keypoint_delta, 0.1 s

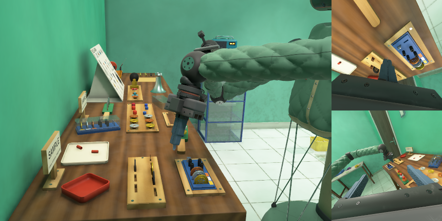R 166 122 1285, -23 7 -97, -95 19 24, 110. L 33 306 782, -26 94 -22, 65 0 -76, 0. Base. Camera 383, 1 27 96, 100 -2 0

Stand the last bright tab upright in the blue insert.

R500500500 L536499490485501516494501522 B500500500
